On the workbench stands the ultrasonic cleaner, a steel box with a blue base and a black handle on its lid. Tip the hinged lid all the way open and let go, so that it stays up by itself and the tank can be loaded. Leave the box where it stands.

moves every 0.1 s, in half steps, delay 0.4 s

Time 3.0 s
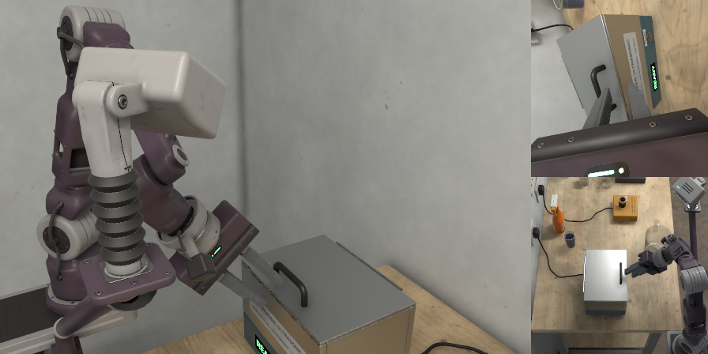C523 R501604397556576532433564463029e441514418

R509482505499500502500
R510468506
R516456508
R525444513500500500500
R533436518499500502500
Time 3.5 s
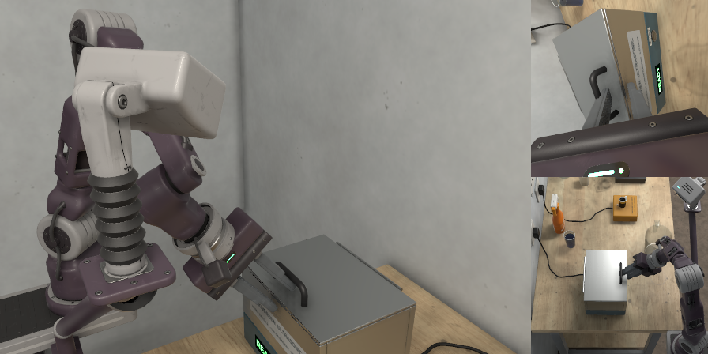C523 R505606398556577531433564463029e445515418

R545428526498500503500
R552424530498500503500
R561424535498500503500
R567424537498502503500
R572428540
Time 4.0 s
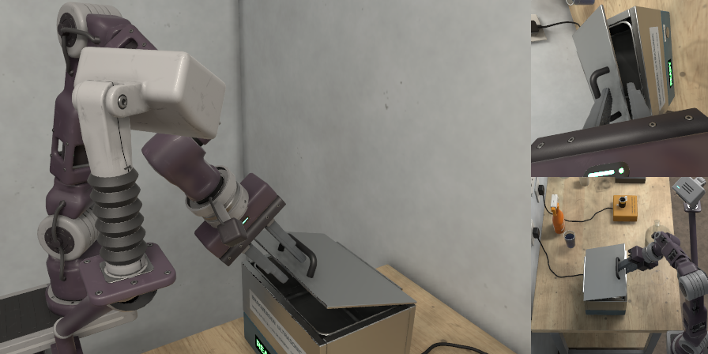C523 R510594401554579531431562462028e440513422

R574436541497500501500
R577446543497500501500
R579456544499500502500
R574472544499500502500
R568486538
